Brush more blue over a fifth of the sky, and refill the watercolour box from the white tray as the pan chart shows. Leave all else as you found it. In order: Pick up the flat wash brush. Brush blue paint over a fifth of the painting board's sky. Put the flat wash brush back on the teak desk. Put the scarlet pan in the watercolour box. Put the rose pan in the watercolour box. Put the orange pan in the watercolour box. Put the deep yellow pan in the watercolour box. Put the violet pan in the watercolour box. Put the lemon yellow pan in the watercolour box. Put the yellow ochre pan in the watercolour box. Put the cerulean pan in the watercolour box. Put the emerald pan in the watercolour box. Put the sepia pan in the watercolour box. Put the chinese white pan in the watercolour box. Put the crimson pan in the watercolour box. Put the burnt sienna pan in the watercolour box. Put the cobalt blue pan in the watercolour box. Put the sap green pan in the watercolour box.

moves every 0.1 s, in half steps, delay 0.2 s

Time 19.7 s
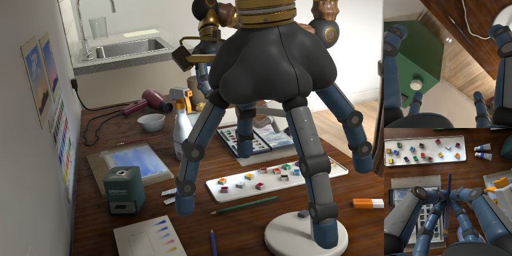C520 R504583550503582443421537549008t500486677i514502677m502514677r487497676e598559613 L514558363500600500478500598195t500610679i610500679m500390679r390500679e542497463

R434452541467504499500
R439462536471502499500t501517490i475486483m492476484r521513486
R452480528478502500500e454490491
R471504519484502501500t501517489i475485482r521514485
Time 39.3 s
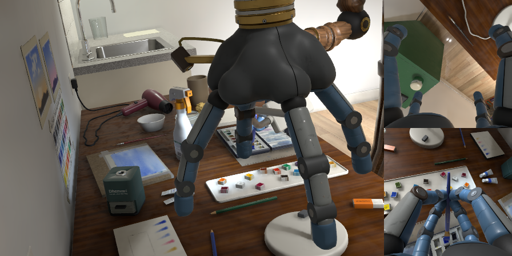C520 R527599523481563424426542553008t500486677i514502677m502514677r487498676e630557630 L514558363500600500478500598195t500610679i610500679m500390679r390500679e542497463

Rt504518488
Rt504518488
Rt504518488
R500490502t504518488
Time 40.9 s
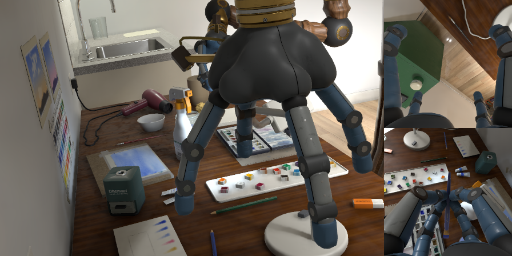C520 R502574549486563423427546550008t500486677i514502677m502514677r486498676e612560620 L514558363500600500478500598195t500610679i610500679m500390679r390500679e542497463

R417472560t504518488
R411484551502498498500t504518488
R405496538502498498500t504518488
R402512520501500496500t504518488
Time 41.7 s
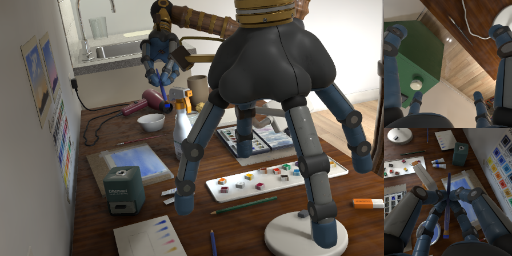C520 R461572565493563422428551547008t500486677i514502677m502514677r486498676e570553609 L514558363500600500478500598195t500610679i610500679m500390679r390500679e542497463

R422558468t504518488m484475483
R430558471502502500500t504518488
R445556477t504518488
R465552485504502501500t504518488
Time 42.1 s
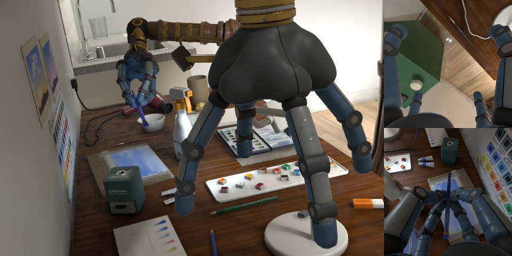C520 R443584557496562422428552545008t500486677i514502677m502514677r486498676e553544606 L514558363500600500478500598195t500610679i610500679m500390679r390500679e542497463

R485544494t504518488
R498528498t504518488
R502512502t504518488
Rt504518488
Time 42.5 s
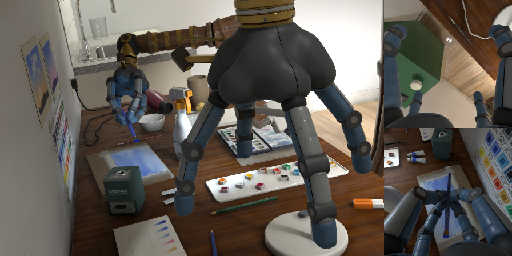C520 R436595554497563423428552546008t500486677i514502677m502514677r486498676e543537605 L514558363500600500478500598195t500610679i610500679m500390679r390500679e542497463

R502500502t504518488
Rt504518488
Rt504518488
R502500502t504518488
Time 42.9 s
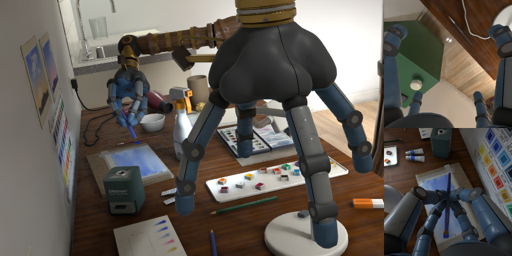C520 R436596554496564423428551547008t500486677i514502677m502514677r486498676e543538605 L514558363500600500478500598195t500610679i610500679m500390679r390500679e542497463

R503508504496502499500t504518488
R503516504492502499500t504518488
R503516504t504518488
R502510502t504518488
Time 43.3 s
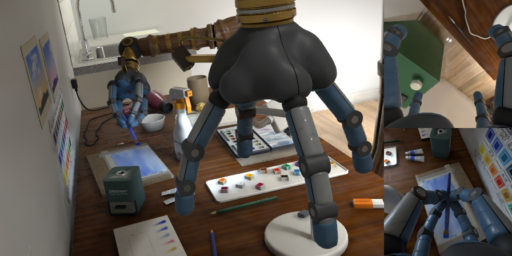C520 R436597554496562422429553546008t500486677i514502677m502514677r486498676e543537605 L514558363500600500478500598195t500610679i610500679m500390679r390500679e542497463

R505504493t504518488
R511502482t504518488
R515500467t504518488
R519498456t504518488
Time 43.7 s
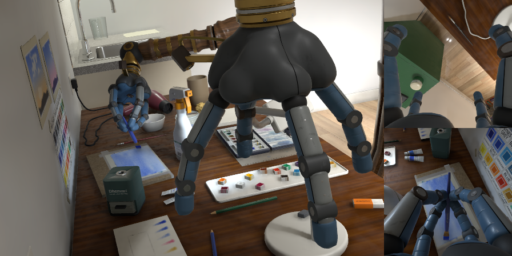C520 R437600553495561421429553546008t500486677i514502677m502514677r487498676e543537605 L514558363500600500478500598195t500610679i610500679m500390679r390500679e542497463

R520496450t504518488
R523498445t505518488
R523498445t505518488
R521498446t505518488
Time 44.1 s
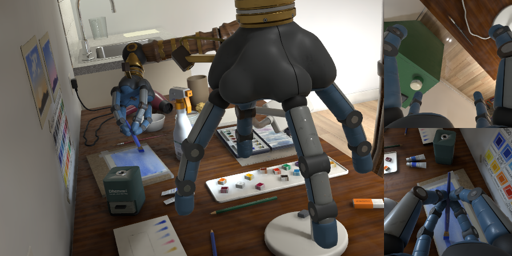C520 R441600543495562421429553546008t500486677i514502677m502514677r487498676e547540602 L514558363500600500478500598195t500610679i610500679m500390679r390500679e542497463

R523500445t505518488
R523500445t505518488
R521498446t505518488
R523498445t505518488
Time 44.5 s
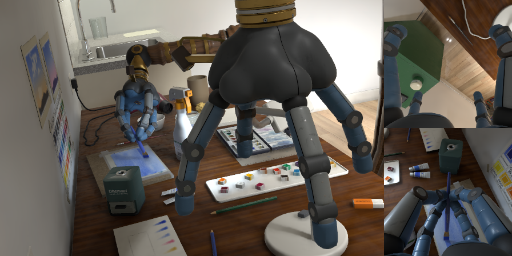C520 R445600530495562422429553546008t500486677i514502677m502514677r487498676e552542597 L514558363500600500478500598195t500610679i610500679m500390679r390500679e542497463

R523498445t505518488e508498474
R523498445t505518488e506498475
R521498446t505518488e505498479
R522498450t505518488
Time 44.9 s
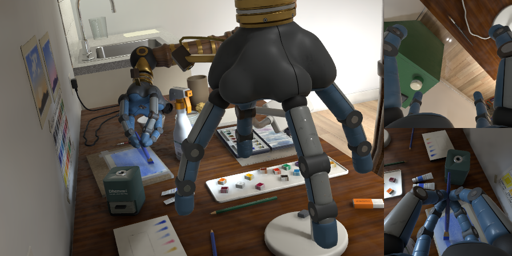C520 R450600517495562421429553546008t500486677i514502677m502514677r487498676e556543593 L514558363500600500478500598195t500610679i610500679m500390679r390500679e542497463

R519498456t505518488
R515498467t505518488
R509490480t505518488
R503482495t505518488
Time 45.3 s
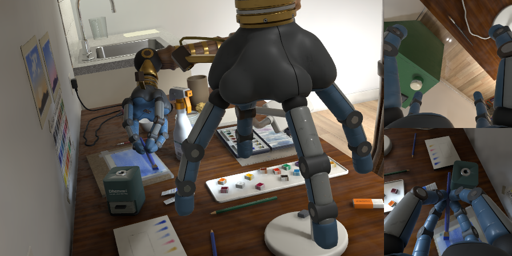C520 R454600506495562421429553546008t500486677i514502677m502514677r487498676e558544589 L514558363500600500478500598195t500610679i610500679m500390679r390500679e542497463

R497476509t505518488
R491474522498500500500t505518488m484475482
R480482550t505518488
R470490576t505518488
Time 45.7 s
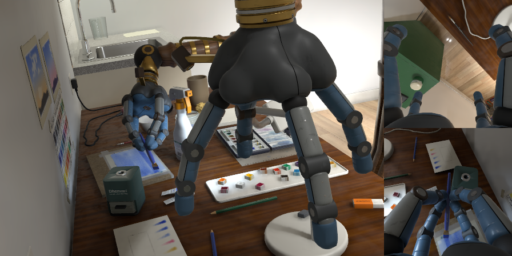C520 R454596506495561421429553546008t500486677i514502677m502514677r486498676e559544589 L514558363500600500478500598195t500610679i610500679m500390679r390500679e542497463

R464494591t505518488
R461496598t505518488
R462496600t505518488
R462494600t505518488
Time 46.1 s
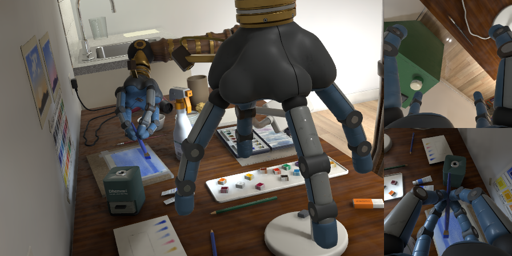C520 R447594522495561421428553545008t500486677i514502677m502514677r486498676e555543593 L514558363500600500478500598195t500610679i610500679m500390679r390500679e542497463

R461496598t505518488
R464502591t505518488
R472508576t505518488
R481514556t505518488
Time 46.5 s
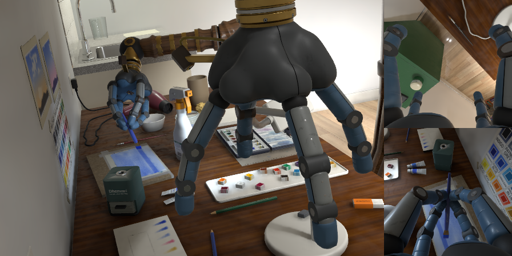C520 R438594544495560420428553545008t500486677i514502677m502514677r486498676e547539600 L514558363500600500478500598195t500610679i610500679m500390679r390500679e542497463

R493510530t505518488
R500500510t505518488
Rt505518488
Rt505518488
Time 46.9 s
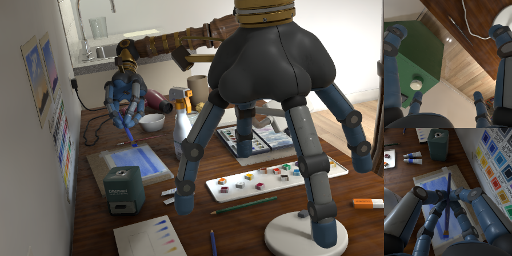C520 R434596554495560420429554545008t500486677i514502677m502514677r486498676e540535604 L514558363500600500478500598195t500610679i610500679m500390679r390500679e542497463

Rt505518488
Rt505518488
R502502502t505518489
R502510502t505518489
R502512502t505518488
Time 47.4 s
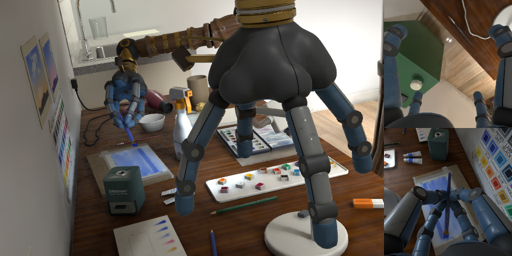C520 R434596554495561421429553545008t500486677i514502677m502514677r486498676e541535604 L514558363500600500478500598195t500610679i610500679m500390679r390500679e542497463

R502510502t505518488
R503506495t505518488
R508502487t505518488
R514500473t505518488
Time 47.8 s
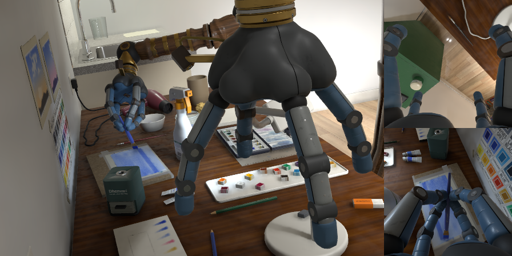C520 R434599554495561421429553545008t500486677i514502677m502514677r487498676e540535605 L514558363500600500478500598195t500610679i610500679m500390679r390500679e542497463

R516500463t505518488
R519498454t505518488
R522498448t505518488
R523498445t505518488
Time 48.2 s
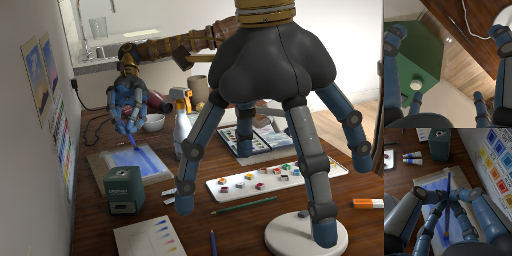C520 R436600548495561421429553546008t500486677i514502677m502514677r487498676e542536602 L514558363500600500478500598195t500610679i610500679m500390679r390500679e542497463

R523498445t505518488
R523498445t505518488
R523498445t505518488
R523498445t505518488
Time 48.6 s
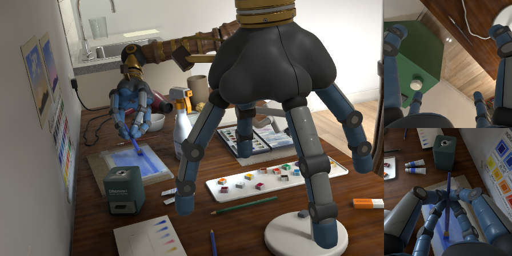C520 R441600535495561421429553546008t500486677i514502677m502514677r487498676e547539598 L514558363500600500478500598195t500610679i610500679m500390679r390500679e542497463

R523498445t505518488
R521498446t505518488
R523500445t505518488
R523500445t505518488
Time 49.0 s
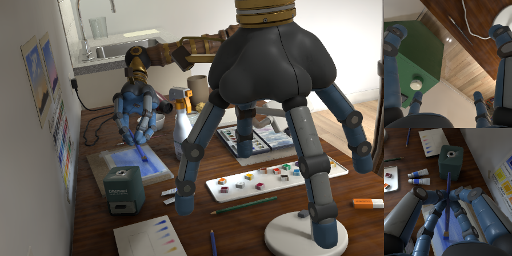C520 R445599523495561421429553546008t500486677i514502677m502514677r487498676e552541594 L514558363500600500478500598195t500610679i610500679m500390679r390500679e542497463

R522498448t505518488
R518496452t505518488
R518498461t505518488
R512494474t505518488
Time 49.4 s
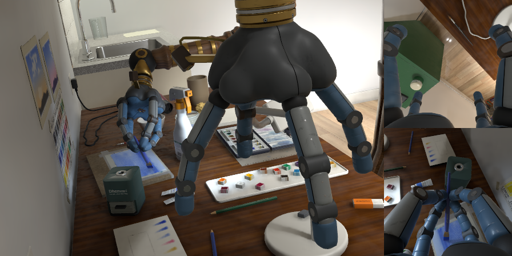C520 R450600510495561421429553546008t500486677i514502677m502514677r487498676e555542590 L514558363500600500478500598195t500610679i610500679m500390679r390500679e542497463

R508486489t505518488
R502478502t505518488
R494474515t505518488
R484478537t505518488
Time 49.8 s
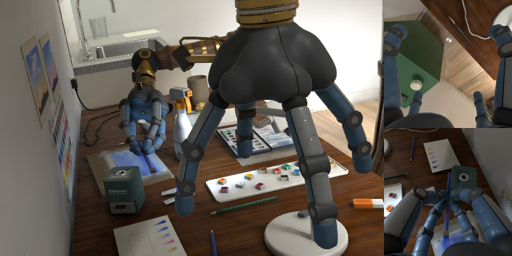C520 R453598504495561421429553546008t500486677i514502677m502514677r486498676e557542588 L514558363500600500478500598195t500610679i610500679m500390679r390500679e542497463

R474488563t505518488
R467494584t505518488
R463494595t505518488
R462494600t505518488
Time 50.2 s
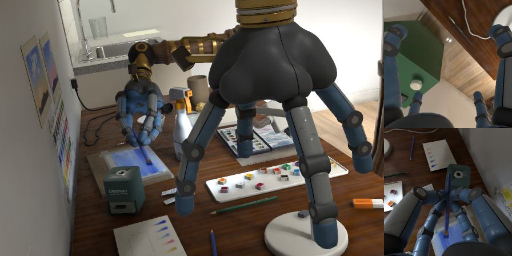C520 R449595511495561421429553546008t500486677i514502677m502514677r486498676e555542590 L514558363500600500478500598195t500610679i610500679m500390679r390500679e542497463

R462496600t505518488
R461496598t505518488
R461498596t505518488
R467504584t505518488
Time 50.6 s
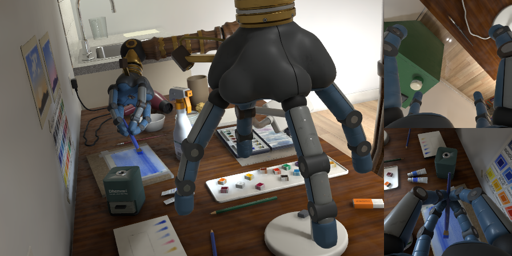C520 R440594532495561421429553545008t500486677i514502677m502514677r486498676e548539597 L514558363500600500478500598195t500610679i610500679m500390679r390500679e542497463

R477512567t505518488
R487512543t505518488
R497504519t505518488
Rt505518488
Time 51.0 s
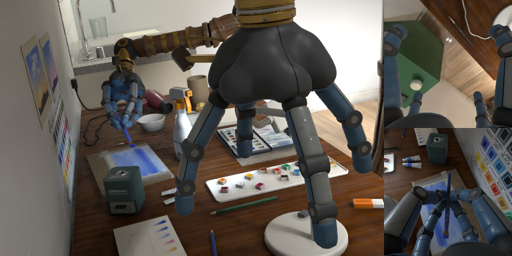C520 R432596550495560420428554545008t500486677i514502677m502514677r486498676e539534603 L514558363500600500478500598195t500610679i610500679m500390679r390500679e542497463

Rt505518488
Rt505518488
Rt505518488
Rt505518488
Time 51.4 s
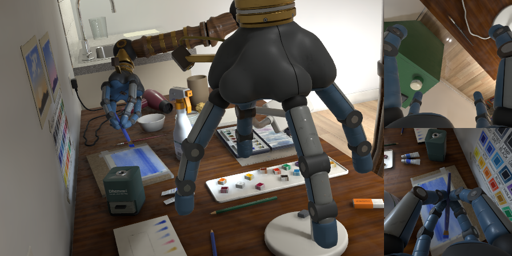C520 R431596553495561421429553545008t500486677i514502677m502514677r486498676e538533604 L514558363500600500478500598195t500610679i610500679m500390679r390500679e542497463

R502506502t504518488
R502512502t504518488
R502512502t504518488
R502510502t504518488
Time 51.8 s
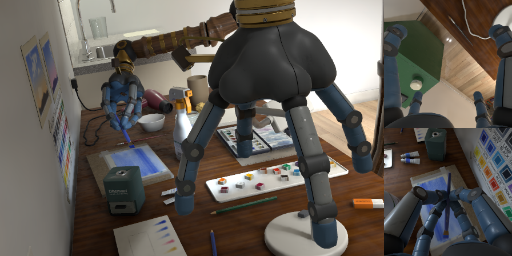C520 R431598553495561421429553545008t500486677i514502677m502514677r486498676e538533605 L514558363500600500478500598195t500610679i610500679m500390679r390500679e542497463

R507504493t504518488
R511500482t504518488
R515498467t504518488
R519498456t504518488
